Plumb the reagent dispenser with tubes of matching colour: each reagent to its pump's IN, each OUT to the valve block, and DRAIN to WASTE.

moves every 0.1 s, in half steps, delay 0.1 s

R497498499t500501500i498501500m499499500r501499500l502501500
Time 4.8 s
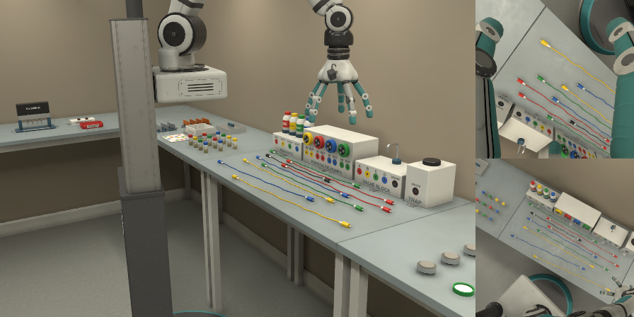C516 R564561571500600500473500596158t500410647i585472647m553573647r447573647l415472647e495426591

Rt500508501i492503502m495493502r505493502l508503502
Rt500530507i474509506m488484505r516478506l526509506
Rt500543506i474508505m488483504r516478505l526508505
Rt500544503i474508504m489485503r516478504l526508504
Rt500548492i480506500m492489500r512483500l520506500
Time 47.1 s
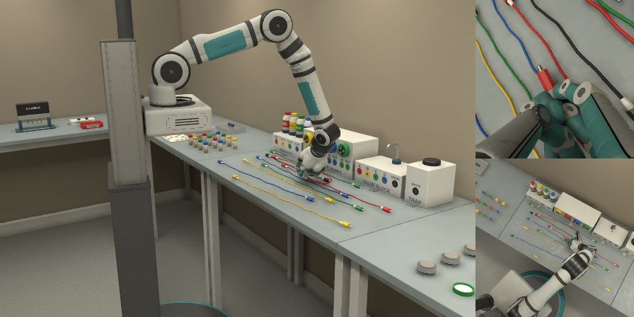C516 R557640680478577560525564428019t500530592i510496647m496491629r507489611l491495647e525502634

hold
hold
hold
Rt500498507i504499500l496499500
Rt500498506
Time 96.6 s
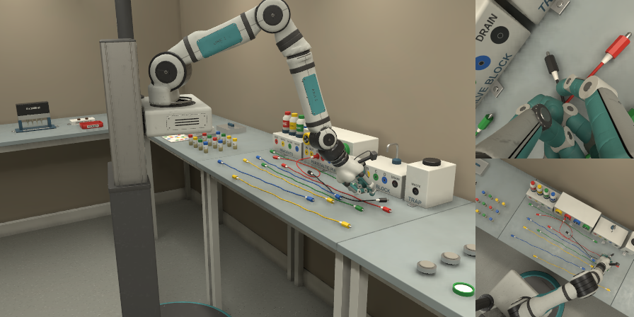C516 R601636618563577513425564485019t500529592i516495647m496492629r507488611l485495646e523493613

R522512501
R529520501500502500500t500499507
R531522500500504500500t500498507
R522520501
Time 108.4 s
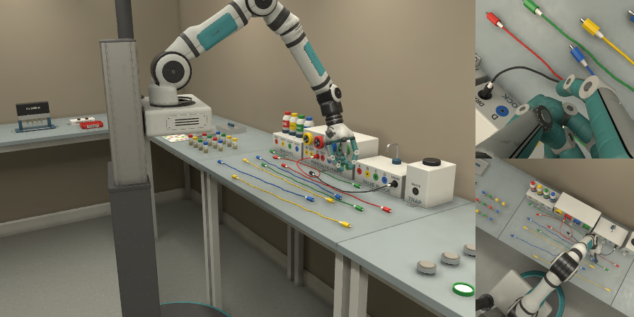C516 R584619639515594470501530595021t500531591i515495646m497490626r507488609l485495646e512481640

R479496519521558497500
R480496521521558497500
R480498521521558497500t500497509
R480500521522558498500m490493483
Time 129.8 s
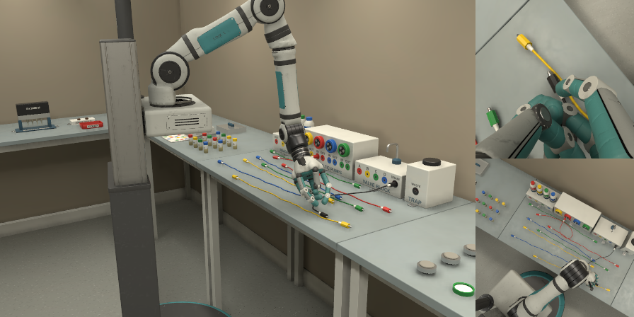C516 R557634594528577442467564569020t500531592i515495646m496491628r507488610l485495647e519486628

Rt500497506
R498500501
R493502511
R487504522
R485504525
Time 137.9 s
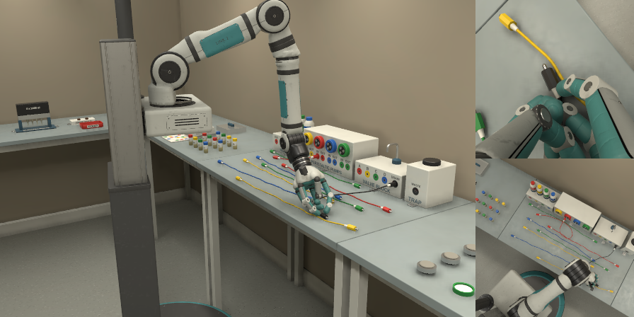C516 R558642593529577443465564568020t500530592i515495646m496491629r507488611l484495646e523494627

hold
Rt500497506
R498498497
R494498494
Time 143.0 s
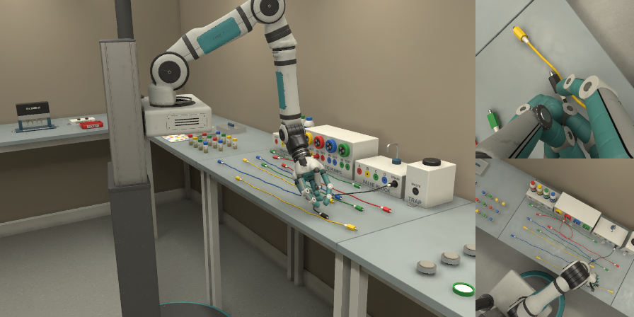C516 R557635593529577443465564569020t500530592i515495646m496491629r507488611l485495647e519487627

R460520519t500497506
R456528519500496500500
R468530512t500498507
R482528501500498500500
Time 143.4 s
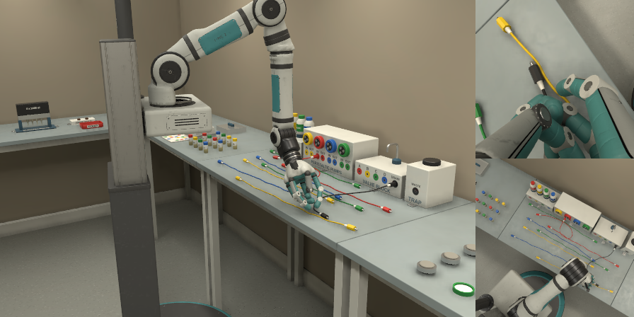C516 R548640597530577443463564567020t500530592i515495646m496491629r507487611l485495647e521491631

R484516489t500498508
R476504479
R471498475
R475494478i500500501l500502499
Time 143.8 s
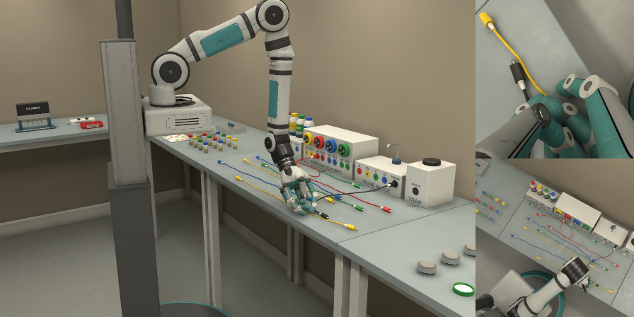C516 R545642594531577444463564567020t500530593i515495646m496491629r507487611l484494647e522493629

R495476491t500497506l500502499
R520460507500502500500l500501499
R542466519500506500500t500497506
R552482525500508500500l500499500
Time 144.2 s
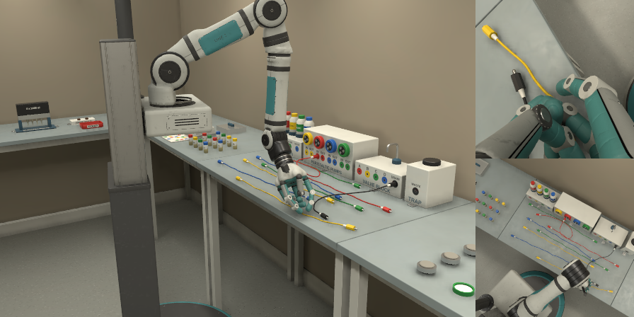C516 R547637594530577443464564568020t500530592i515495647m496491629r507487611l485496646e519487629

R548492522500508500500t500498507l500499501
R534494515
R516496507500502500500t500498508
hold
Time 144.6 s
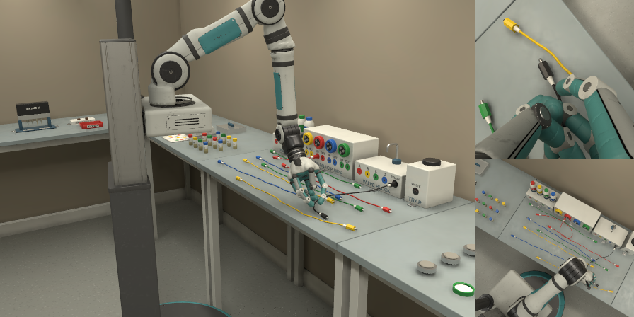C516 R555636598527577442467564569020t500530593i515495647m496491629r507487611l484495647e519487631

Rt500498507
hold
R500500496t500497506
R503506489t500497506
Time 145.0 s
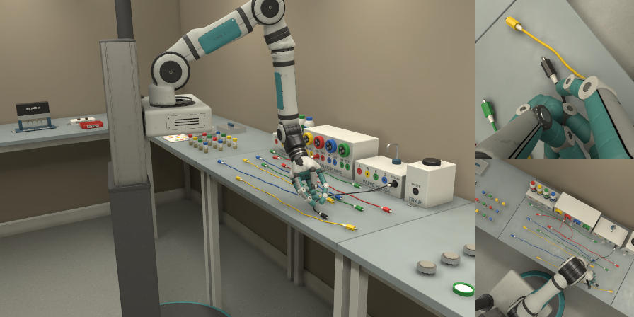C516 R555636598527577442467564569020t500530592i515495647m496491629r507488611l484495647e519488631

R508512482
R509518476
R510522473t500498507
R507522480
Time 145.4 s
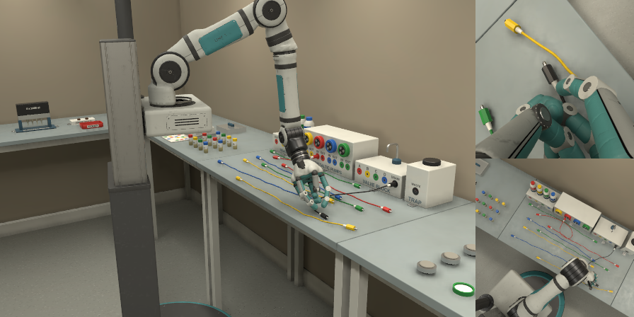C516 R557639593527577442467564569020t500530592i515495647m496491629r507487611l484495647e521491628

R501518490t500498508
R498510497
Rt500498507
hold
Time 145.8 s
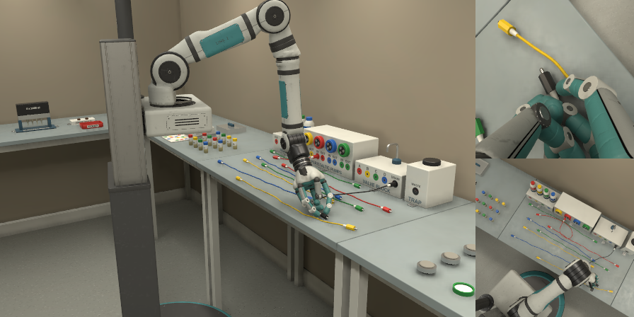C516 R557642592527577442467564569020t500530593i515495647m496491629r507487611l484495647e523494627

R499498498t500497506
Rt500497506i496501500l504501500
hold
hold
Ri496501500l504501500
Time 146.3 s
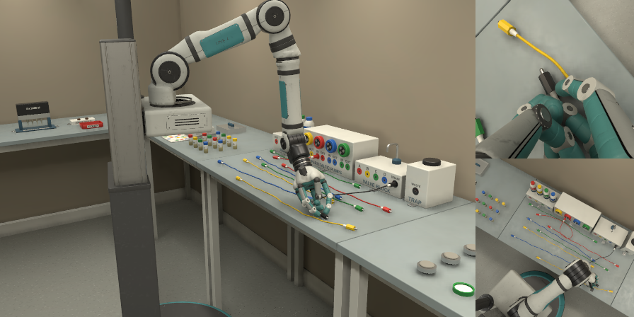C516 R558642592527577442467564569020t500530592i513496647m496491629r507488611l487496647e523494627

Rt500498507
Rt500498508i496501500l504501500
Ri496502499l504501499
Ri495502498l504502499
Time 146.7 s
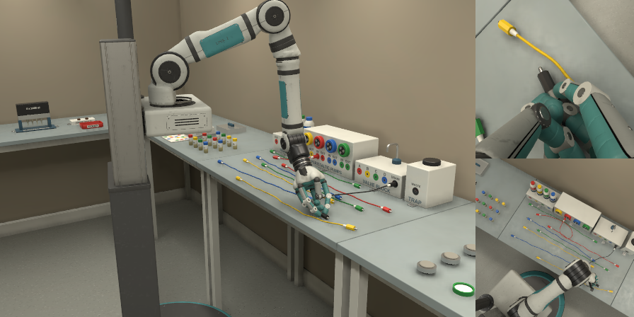C516 R557642592527577442467564569020t500530594i510496648m496491629r507487611l490497648e523494627

Ri493503497l505502498
Rt500497506i493503496l506503497
Rt500497505i493503496l507503496
Ri494503497
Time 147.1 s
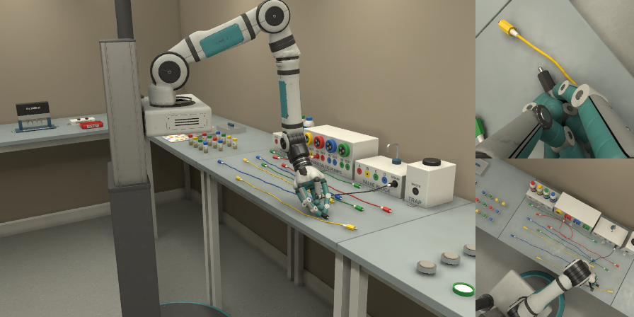C516 R557642592527577442467564569020t500530592i509497648m496491629r507488611l491497648e523494627

Rt500498506i495502497
Rt500498507l507502496
Rl507501496
R497498499
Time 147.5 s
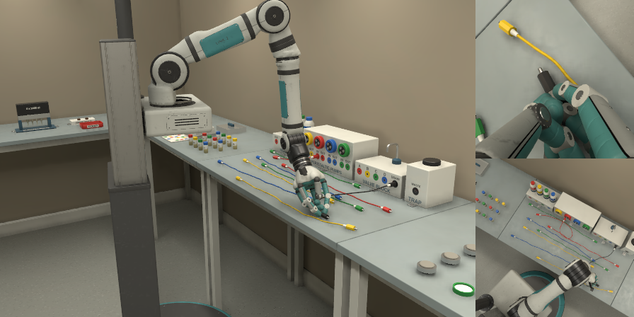C516 R558642592528577442467564569020t500530592i509497648m496491629r507487611l491498648e523494627

R497496499
R499494498
R499488498
R499484498
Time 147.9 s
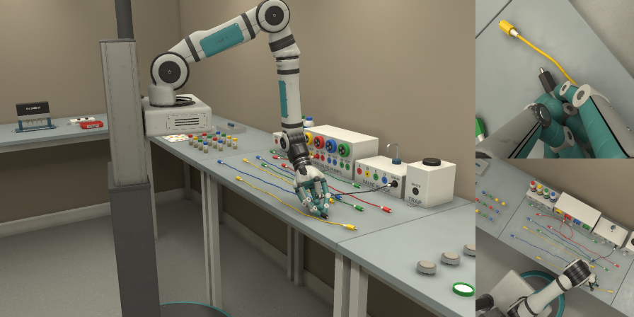C516 R557641592527577442467564569020t500530591i510499648m496491629r507488611l491498647e522492627

R499478498
R499476498
R497474499
R497476499
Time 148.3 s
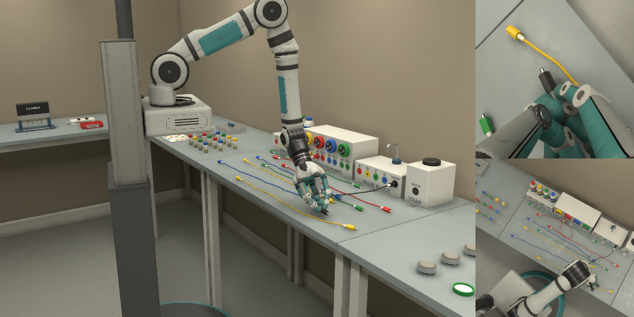C516 R557636592527577442467564569020t500530592i510499648m496491629r507487611l491498647e520488626

R500484500
hold
hold
hold
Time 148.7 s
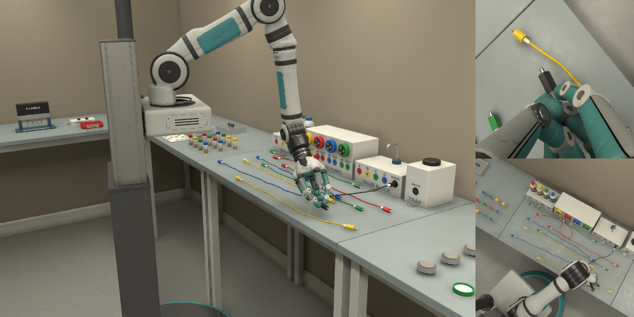C516 R558634592527577442467564569020t500530593i510499648m496491629r507487611l491498647e519487626

R498486489499504498500
R499468479497508499500
R502448468496512500500
R506436459494514501500
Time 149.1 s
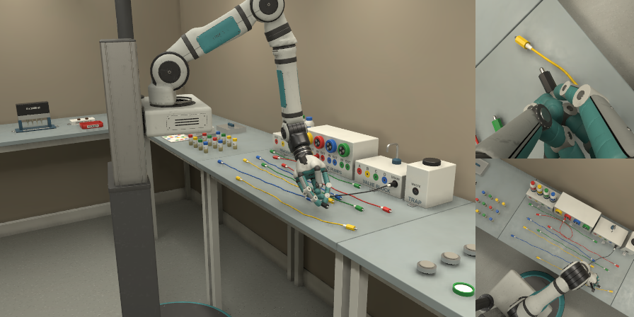C516 R558630589525576440470565569020t500530592i510499648m496491629r507488611l491498647e516482625

R518434448496520500500
R530440438496524500500
R549458429498528501500
R563476425500528500500
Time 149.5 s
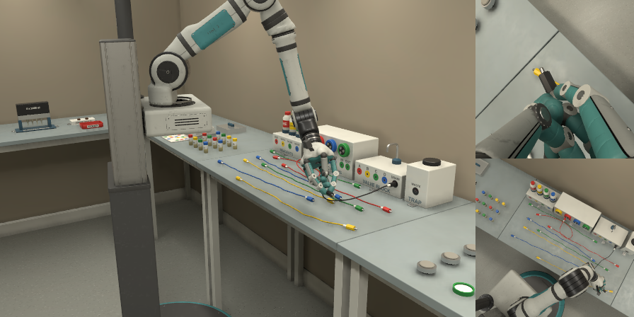C516 R562617578515574434480567571020t500530592i510499648m496491629r507487611l491498647e513477618

R571490423503526498500
R574498425505524497500
R577510431505518497500
R583520439502512496500
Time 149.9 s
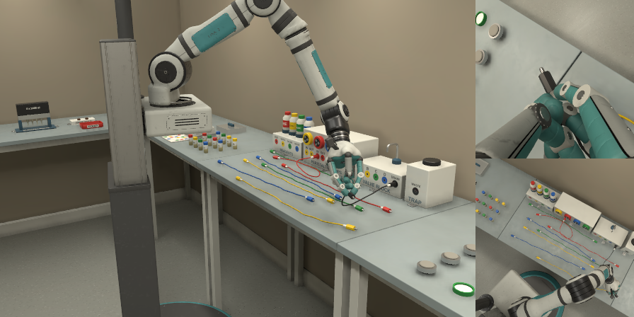C516 R580616560503576435496565576019t500530591i510499648m496491629r507488611l491498647e518486609

R583532448501506495500
R583540455500500496500
R576546464500496496500
R568548469500496496500
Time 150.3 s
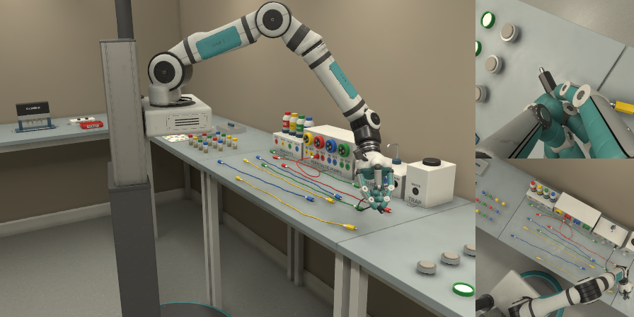C516 R595623551502577436499564577020t500530592i510499648m496491629r507488611l491498647e525503603

R548548479498496497500
R527548486498496501500
R515544494498494501500
R509540495500496500500
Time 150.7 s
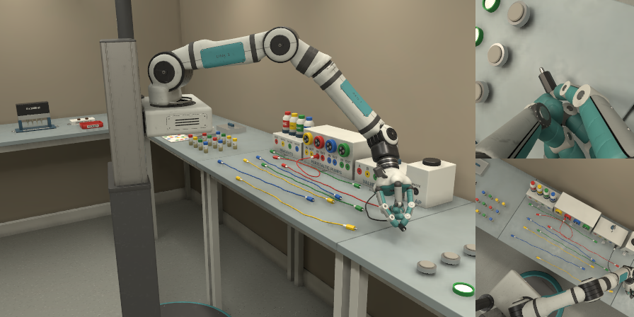C516 R604634546503576436497564576020t500530593i510499648m496491629r507487611l491498647e529518602

R505534497501496502500
R502528496
R502514499
hold
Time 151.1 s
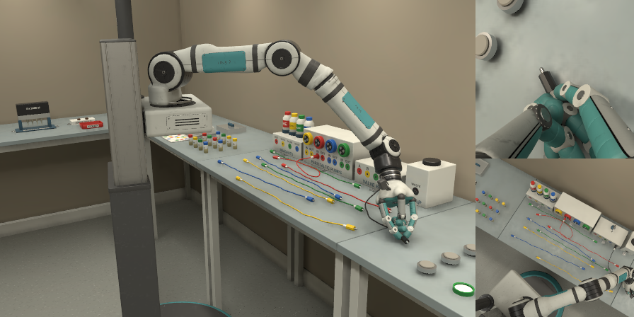C516 R606641545504577436495564577020t500530592i510499648m496491629r507488611l491498647e529525601

hold
hold
hold
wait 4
Ri504499500l496499500
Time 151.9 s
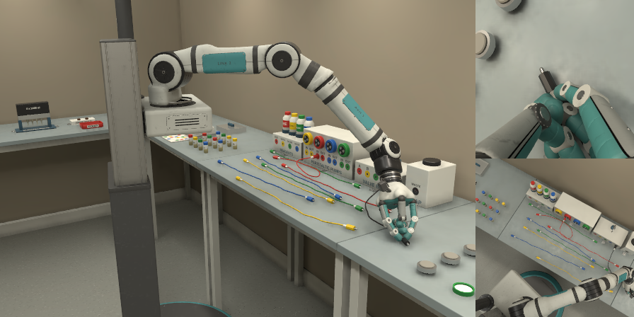C516 R606641545504577436495564577019t500530591i510499648m496491629r507488611l491498647e529524601

Rt500498506
hold
Rt500498506i503498500l497499500
Rt500498507i503498500l497498500
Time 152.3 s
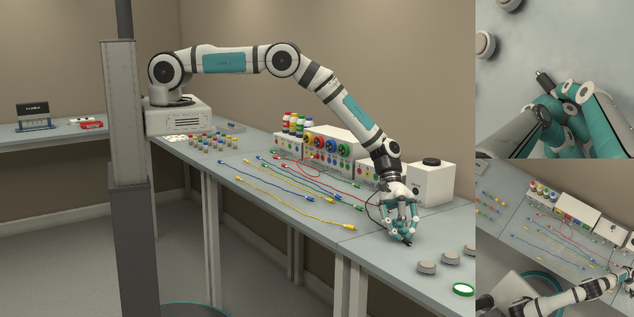C516 R606641545504577436495564577020t500530592i513498648m496491629r507488611l488497647e529524601

Ri503498500l497498500
Rt500498508i502498500
Ri500499499
hold
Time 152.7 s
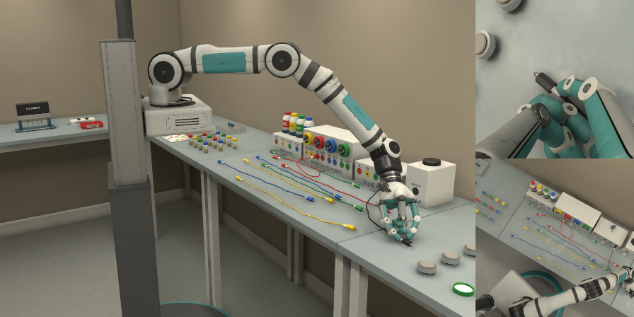C516 R606641545504577436495564577020t500530593i516496648m496491629r507487611l485495647e529524601

hold
Rt500498506
Rt500497505r503498493
R497486502500498500500t500498508m491491484r505495483
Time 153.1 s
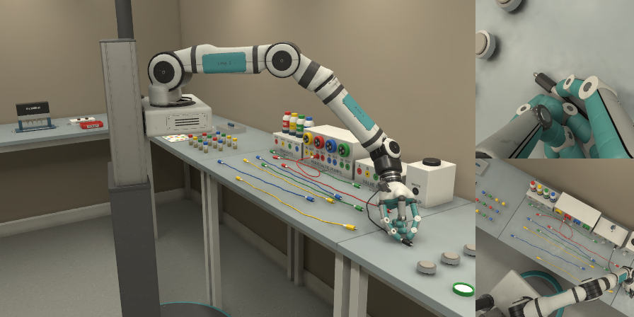C516 R606641545504577436495564577020t500530592i515495647m496491629r507488611l485495647e529524601

R497466502500496500500t500498508
R492444514500486504500m491492484r505495483
R484428535501468509500m491492484r505496483
R472430566503454512500
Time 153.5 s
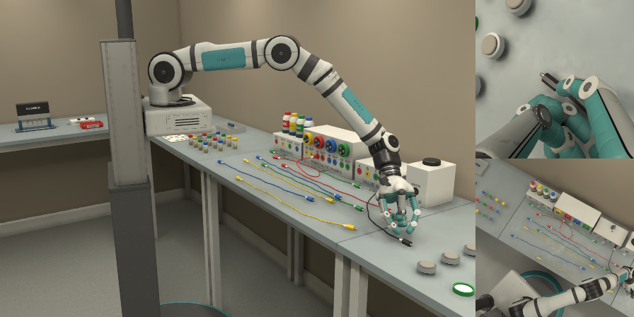C516 R605633547508577437487564576021t500531593i515495647m496490627r507487610l485495647e527511602

R460448596506448518500
R453464616507446519500
R452468622506444518500
R449470621507442516500
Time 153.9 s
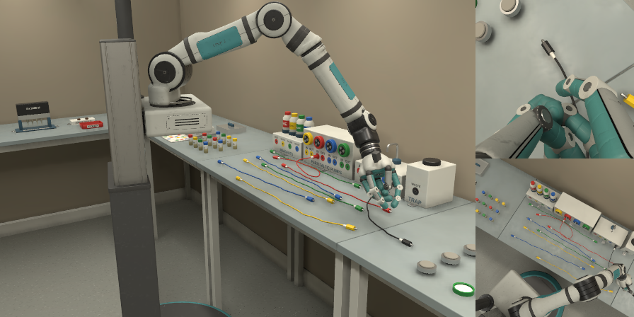C516 R598623568522581445452558566021t500531591i515495647m496490627r507488609l485495647e521490611

R449472621509442515500
R449476621508442514500
R449482621510442513500
R448488620510442513500m491493484
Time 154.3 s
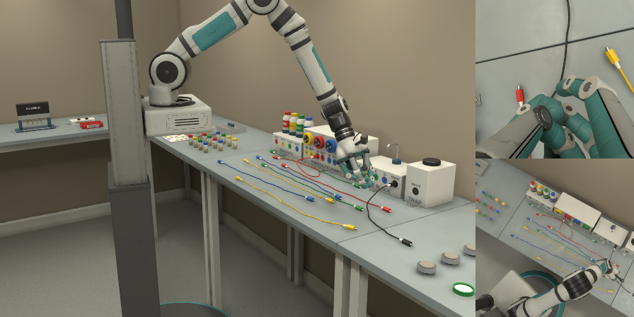C516 R588618595533586462423548541022t500531592i515495647m496490627r507488609l485495647e512476620

R446492621512442512500
R445496619512442512500
R445498619512442512500
R445500619511440510500
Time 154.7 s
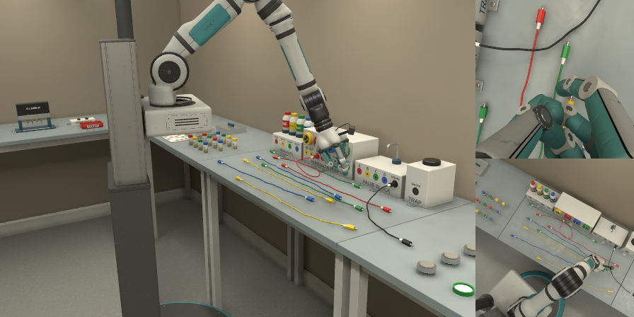C516 R577616621537591483408539508021t500531591i515495647m496490627r507488609l485495647e505469627

R446500621512440509500
R452500608511446507500
R462500585509456504500
R470502571509462504500
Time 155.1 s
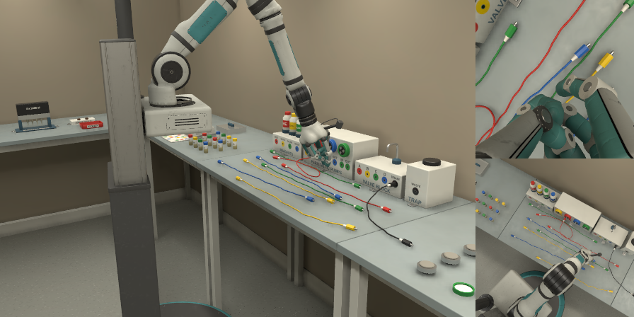C516 R566616646535594504410534473021t500531592i515495647m496490626r507488609l485495647e500466633

R469502570509464504500m491493484
R461500586511456503500
R454498607513446502500
R450500616514442501500m491493484
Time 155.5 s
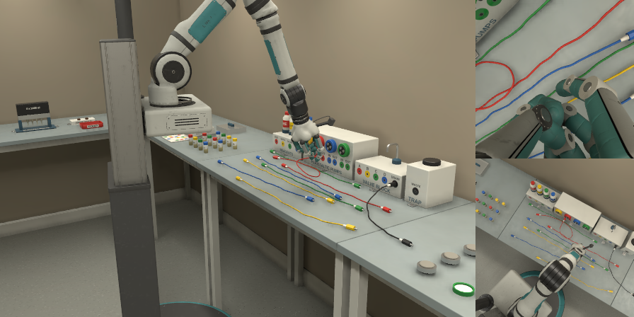C516 R557616667527593523424536445021t500531591i515495647m496490626r507488609l485495647e499466638

R451500617513440499500
R453502616515440498500
R457504619516440500500
R462512620518442499500
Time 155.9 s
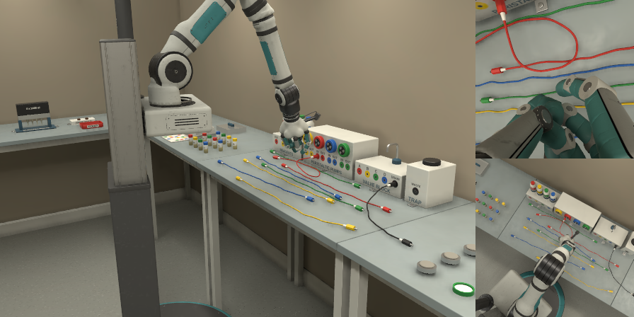C516 R548617690516591539450542424021t500531591i515495647m496490626r507488609l485495647e499469647

R469518623518442499500
R476524624518442499500
R483530624519442496500
R489536623519444493500
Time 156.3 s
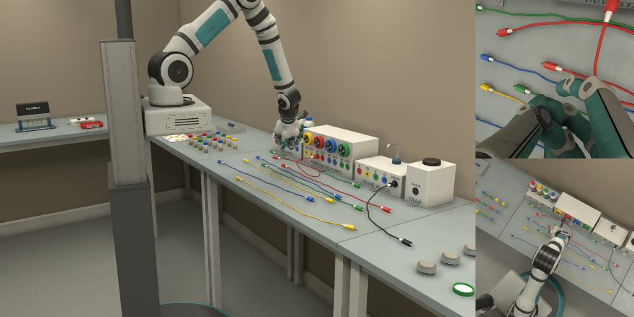C516 R541622720495584553490553416022t500531592i515495647m496490626r507488609l485495647e503480659

R493540618519446493500
R501544599518454491500
R511546577516464493500
R515538552513476495500
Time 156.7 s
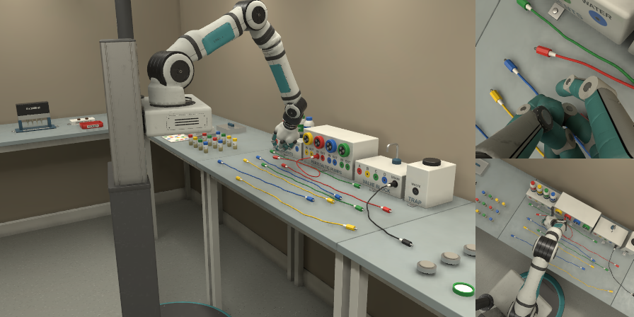C516 R540630740481579558519561423021t500531591i515495647m496490626r507488609l485495647e508498670

R514528531509484495500
R508514514
R502502503502498499500
hold
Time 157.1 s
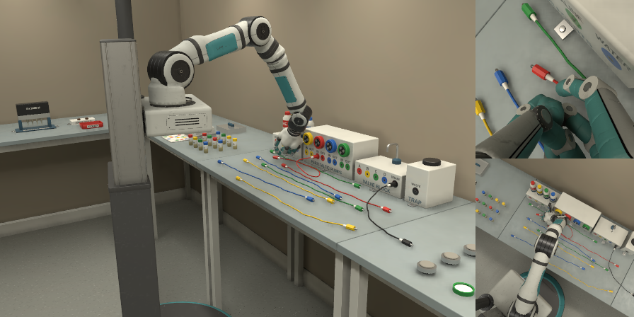C516 R542636747476577559528564428022t500531592i515495647m496490626r507488609l485495647e509505672

R501498497m491493483
R499500498m494497493r503498493
R497504507t500496508m494497494
R492510514t500496507r503498493
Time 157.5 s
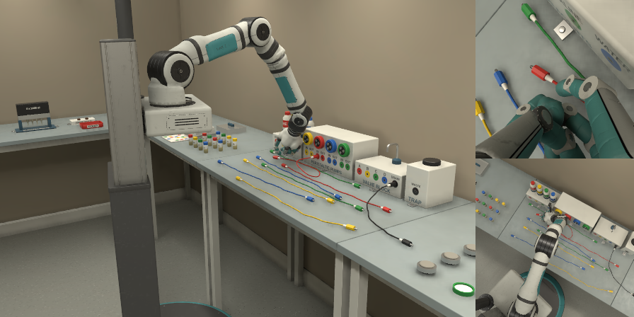C516 R542636747476577560528564428021t500531591i515495647m496491627r507488610l485495647e509506672

R489518521m495497494r503498493
R488522523t500497508r503498493
R490520515
R497516507t500498509
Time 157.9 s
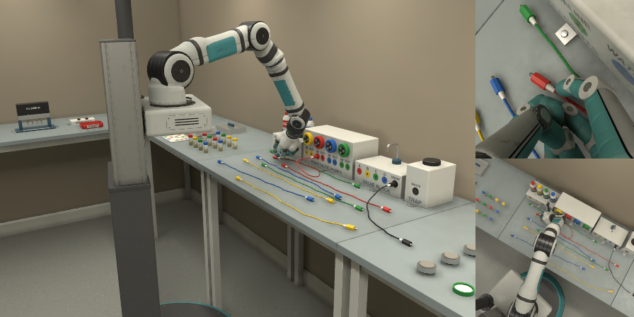C516 R540640752476577559528564428020t500530590i515495647m496491628r507488610l485495647e509510675

Rt500498509
R499500498
Rt500497508
hold
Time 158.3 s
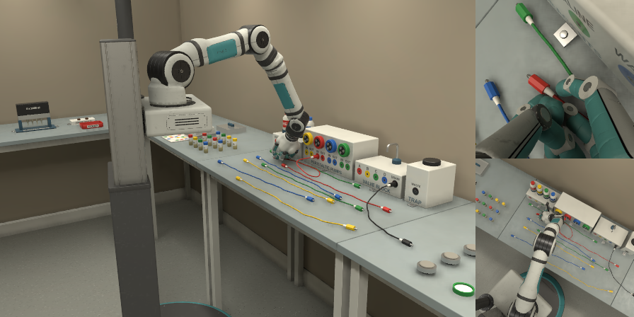C516 R540642752476577560528564428020t500531592i515495647m496491628r507488610l485495647e509512675

Rt500497507r503498493
Rt500497507
hold
R500498496
Rt500497508
hold
Rt500497508
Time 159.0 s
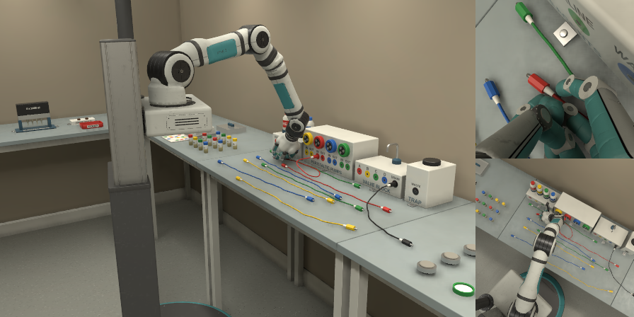C516 R540642752476577560528564428020t500530592i515495647m496491628r507488610l485495647e509512675

Rt500497508
Ri496501500l504501500
hold
Rt500497507r503498493
Rt500497507i496501500l504501500
Ri496501500
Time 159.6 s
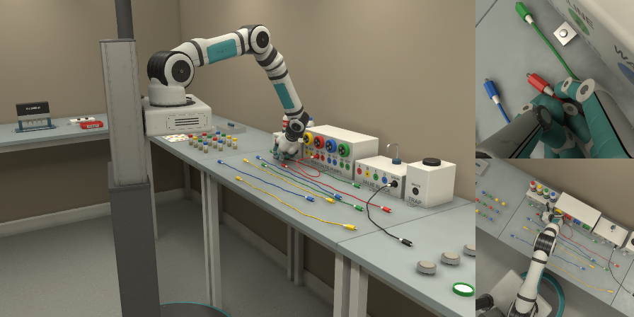C516 R540642752476577560528564428020t500530591i511496647m496491628r507488610l489496647e509512675

Rl503501499
Rl503501499
Rt500498508i497501499l504502498
Rt500498509l504502499
